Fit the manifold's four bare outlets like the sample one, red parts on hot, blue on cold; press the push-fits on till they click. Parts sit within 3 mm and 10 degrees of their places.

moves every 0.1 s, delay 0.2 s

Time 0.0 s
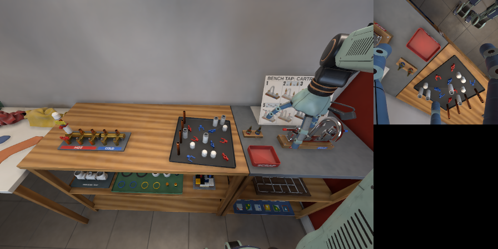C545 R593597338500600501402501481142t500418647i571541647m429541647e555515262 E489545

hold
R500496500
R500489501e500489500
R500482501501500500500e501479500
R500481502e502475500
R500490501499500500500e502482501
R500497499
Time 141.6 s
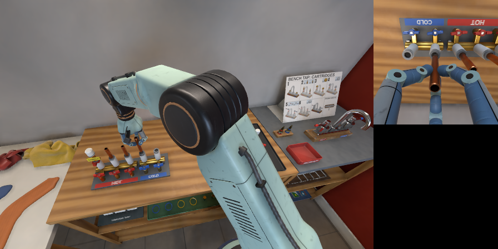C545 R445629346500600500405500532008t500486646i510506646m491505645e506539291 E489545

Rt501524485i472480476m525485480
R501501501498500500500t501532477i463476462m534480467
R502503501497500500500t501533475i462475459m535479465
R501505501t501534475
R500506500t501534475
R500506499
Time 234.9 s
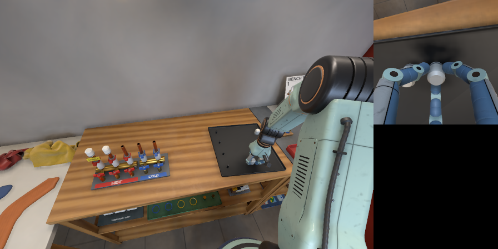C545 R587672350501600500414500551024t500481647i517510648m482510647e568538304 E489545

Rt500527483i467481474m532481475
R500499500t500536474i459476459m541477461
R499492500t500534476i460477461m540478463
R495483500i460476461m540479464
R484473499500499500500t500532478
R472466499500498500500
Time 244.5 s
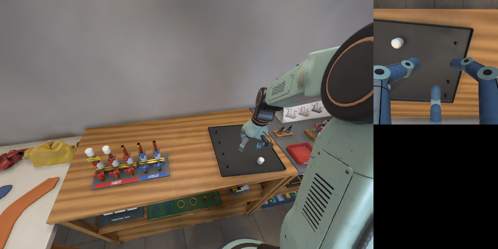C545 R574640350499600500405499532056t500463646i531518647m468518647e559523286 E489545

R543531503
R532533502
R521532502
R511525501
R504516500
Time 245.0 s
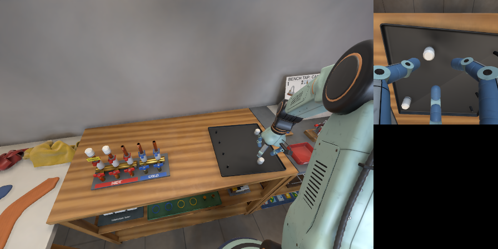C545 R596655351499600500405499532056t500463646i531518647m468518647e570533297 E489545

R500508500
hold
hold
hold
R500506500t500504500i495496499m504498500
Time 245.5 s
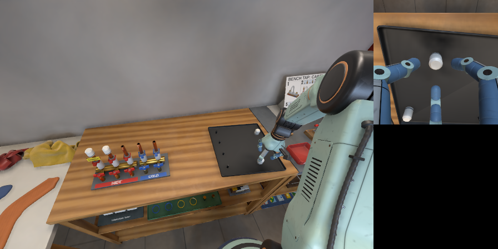C545 R598661351500600500405500532056t500463646i531518647m468518647e572535299 E489545

R500514500
R500520500t500504500m504498500
R500522500t500504500i496498500m504498500
R500518500t500504500i496498500m504498500
R500512500t500504500i496498500m504498500
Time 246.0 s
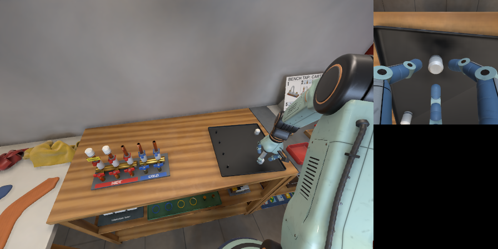C545 R598667351500600500405500532048t500467646i527515646m472516647e573537302 E489545

R500506500t500504500i496498500m504497500
Rt500504500i496498500m504497500
Rt500504500i496498500m504497500
Rt500504500i496498500m504498500
Rt500504500i496498500m504498500
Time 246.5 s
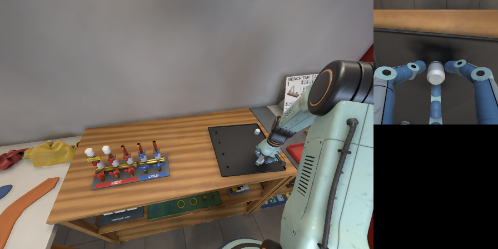C545 R598672351500600500405500532034t500474646i521512646m478513647e574540305 E489545

Rt500504500i496498500m504498500
Rt500504500i496498500m504498500
Rt500504500i496497500m504498500
Rt500503499i495497498m506497498
Rt500512494i484491490m516490490
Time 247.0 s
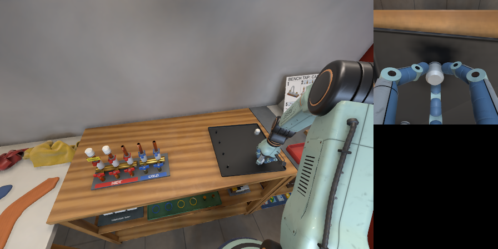C545 R598672351500600500405500532024t500479647i516509647m483510647e574540305 E489545

R500499500t500520489i474485482m526485482
R499492500t500522488i473484480m528484480
R496484500i474486482
R484474499t500520489
R471467498
R461466498
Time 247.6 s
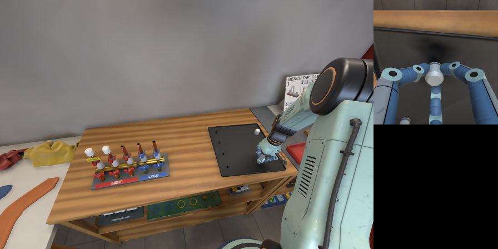C545 R597669351500600501405500532020t500481645i515507645m484509646e573538303 E489545

R455470498499500500500
R451473498
R450476498
R449478498
R449479498
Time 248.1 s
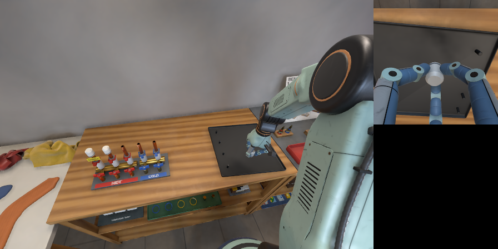C545 R576652350501600500405501532020t500481645i514508645m484509646e560527292 E489545

R448481498
R448482498
R448483498
R448484498i473488482
R447485498
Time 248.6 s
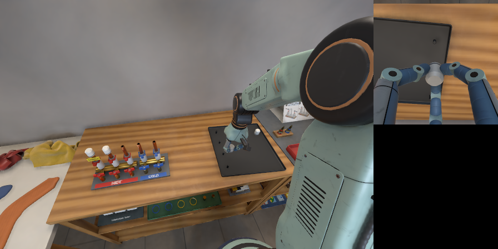C545 R545640349501600500405501532020t500481645i515508645m484509646e547521282 E489545

R446485498
R445485498
R446486498
R446487498
R446488498
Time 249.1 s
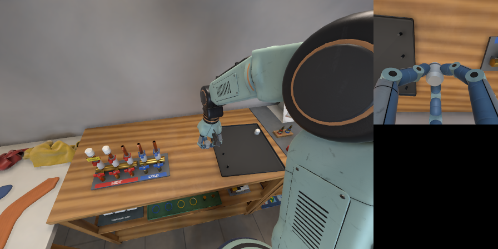C545 R516631347501600500405500533020t500481645i514508645m484509646e539521279 E489545

R446489498
R446490498
R446491498
R445490498500500500500
R445491498
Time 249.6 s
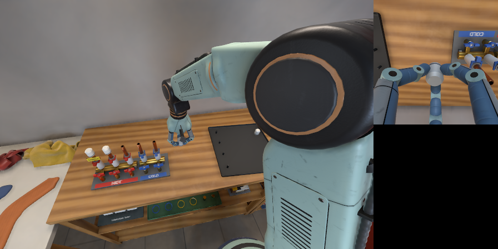C545 R486625346500600500405500533020t500481645i514508645m484509646e528524282 E489545

R446493498
R445494498
R445495498
R445497498m527483480
R446500498
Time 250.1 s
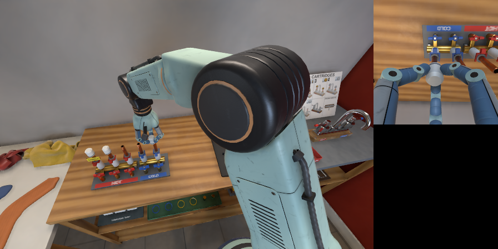C545 R456620344501600500405501533020t500481645i514508645m484509646e513533286 E489545

R451504498
R460508498
R475510499
R488510500
R496506500
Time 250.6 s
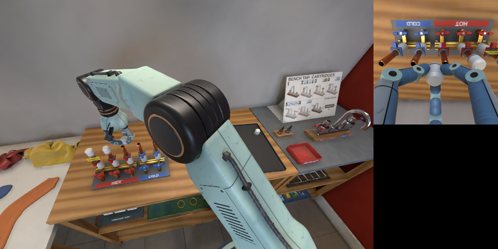C545 R431622343501600500405501533020t500481645i514508645m483509646e498546290 E489545

hold
hold
hold
R501501500501500501500t500524486i469485477m533481474
R500503499502500501500t500525486i468484476m534481473
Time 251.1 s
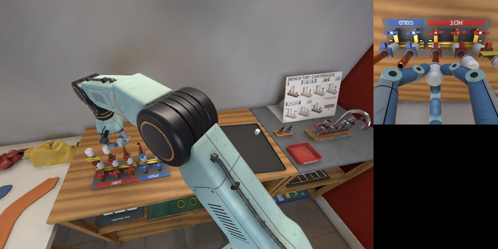C545 R429624343500600500405500533020t500481645i514508645m483509646e497547291 E489545

R500504498503500501500i468484475m534481472
R499505499m534480472
R499505500
R500506500
R500506500
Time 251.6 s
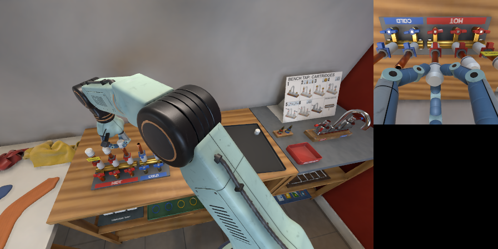C545 R429627343499600503405498533019t500482645i514508645m483509646e497545289 E489545

R500506500
R500506500
R500506500
R500506500
R500506500
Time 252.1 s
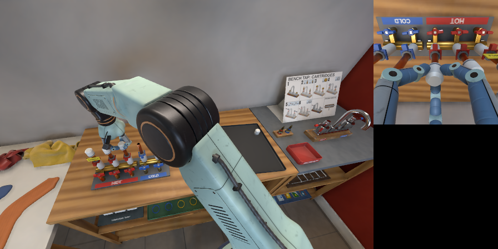C545 R429630343499600503405498533019t500482645i514508645m483509646e497546290 E489545

R500505500
R500505500
R500506500
R500506500
R500508500i468485476m534481472
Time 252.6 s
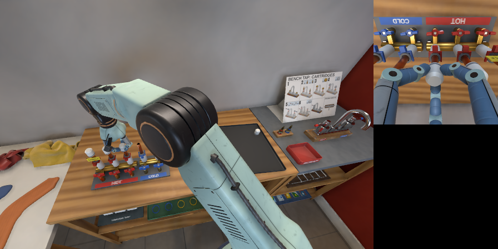C545 R429633343499600503405498533019t500482645i514508645m483509646e496547290 E489545

R500510500500500500500
R500511500
R500514500t500525485i469482475m533481474
R499500501
R499500501
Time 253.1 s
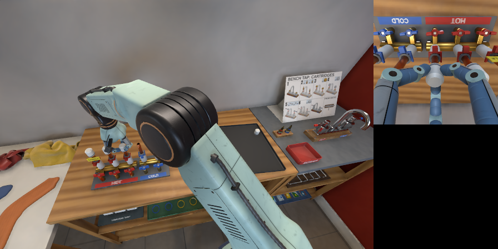C545 R428633343498600504405497533019t500482644i513509645m483510645e496547291 E489545

hold
hold
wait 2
R500499501
R500497501
R500497501
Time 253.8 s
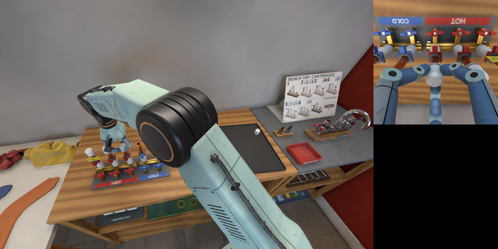C545 R429633342499600503405498533019t500482645i513508645m483509646e496547290 E489545

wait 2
Rt500513494i483490490m519490490
R500498500t500499500i499500500m501500500
Rt500498500i502501500m498501500
R500497500t500496500i503502500m497502500
R500491500t500490500i511506499m491505499
R501485500t500482501i517510500m487508500
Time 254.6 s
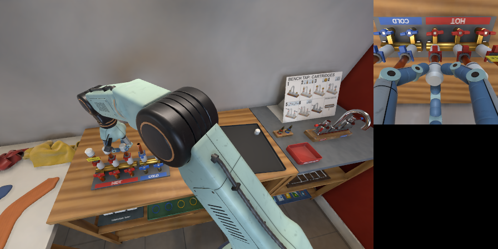C545 R429632342498600503405497533025t500479645i516509646m481511646e497546290 E489545

R504480501t500488501i514508501m489507500
R509477503i508505501m494504501
R523481508500501500500i502501501
R538488513500502500500
R547494515500503500500
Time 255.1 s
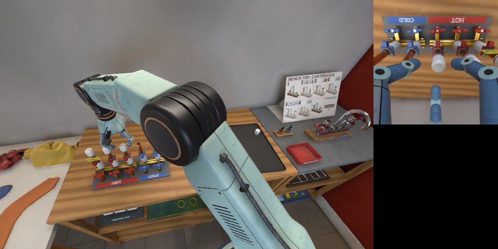C545 R434622344498600504406497533056t500464646i531518646m469518647e502541289 E489545

R550498516
R552501517499502499500
R552503517499503499500
R550504517500503499500
R550505516500502499500
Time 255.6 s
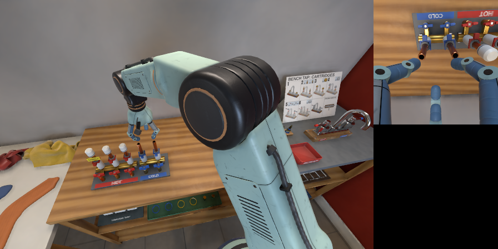C545 R461621353498600503407497537056t500464646i531518647m469518647e516532289 E489545

R551506516500502499500
R550506516500503499500
R550507517500503500500
R551508517499502500500
R551508517500502499500
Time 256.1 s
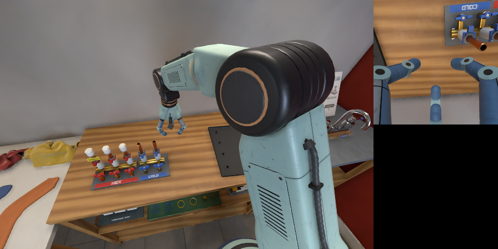C545 R485624361499600503409498541056t500464646i531518647m469518647e526529290 E489545

R550508516500503499500
R550508516500503499500
R551509517500502499500
R550510517500502500500
R549510516500503500500
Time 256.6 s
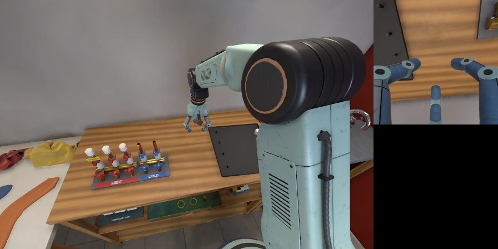C545 R516629372499600502411498546056t500464646i531518647m469518647e538529295 E489545

R549511516500503499500
R549511516500502499500
R549511517500502499500
R549511517500503499500
R549512516
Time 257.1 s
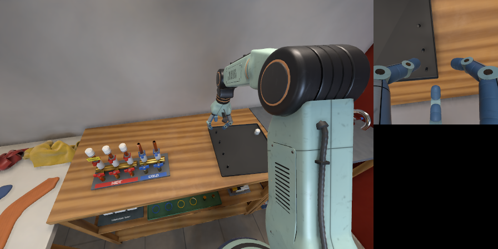C545 R541634380499600501413498549056t500464646i531518647m469518647e545533300 E489545

R550513516500502500500
R550513516500503500500
R548513516500503499500
R548514517501503499500
R548515516
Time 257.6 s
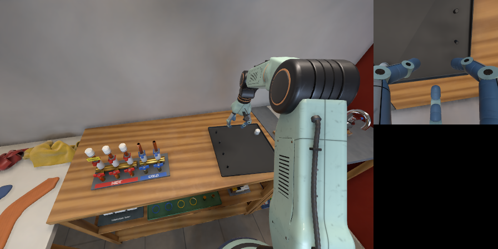C545 R570642390499600500416499554056t500464646i531518647m469518647e559543311 E489545

R549516516500502499500
R548517516500503499500
R547519516500503500500
R545520515500502500500
R538521513501502499500
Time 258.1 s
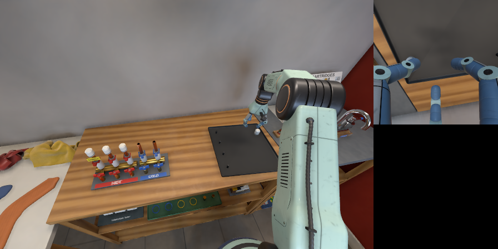C545 R597651398499600500418500558056t500464646i531518647m469518647e573559320 E489545

R531521510501502499500
R519517506
R508513503
R502506501
hold
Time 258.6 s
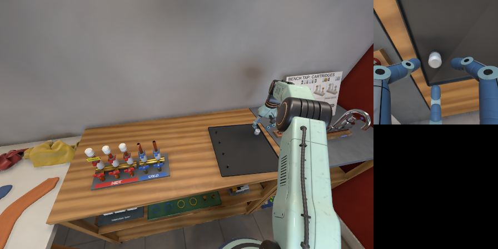C545 R611661403500600500420500560056t500464646i531518647m469518647e581574325 E489545

hold
R500506500t500504501i495497500m505497500
R500514500500501500500
R500521499t500504500
R500523499t500506500i495497500m505497500
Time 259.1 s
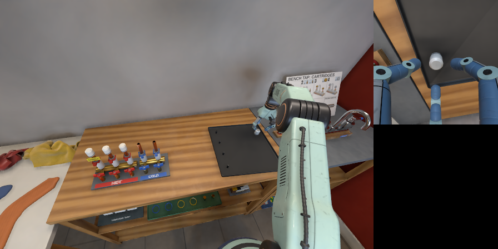C545 R611664403500600501420500560049t500467647i528516647m472516647e581576325 E489545

R500519500t500506500i495497500m505497500
R500512500t500505500i495497500m505497500
R500506500t500506500i495497500m505497500
Rt500506500i495497500m505497500
Rt500506500i495497500m505497500
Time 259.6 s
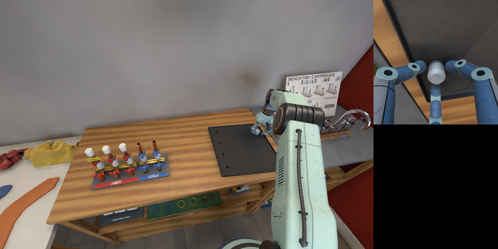C545 R611672403500600500420500560034t500474647i521512647m479512647e582580326 E489545

Rt500506500i495497500m505497500
Rt500506500i495497500m505497500
Rt500504498i494497497m506497497
Rt500513493i483491490m516491490
Rt500521488i474485482m526485482
Rt500523487i472484480m528484480
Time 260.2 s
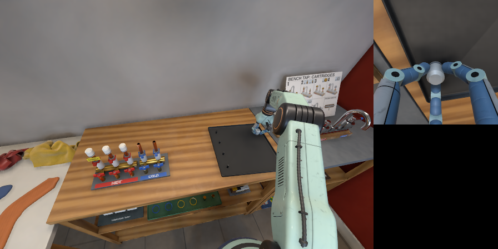C545 R611672403500600500420500560022t500481647i516509647m484510647e582580327 E489545

hold
R499499500
R498493499
R494486498500499500500m527483481
R482478494
R469474489499498500500
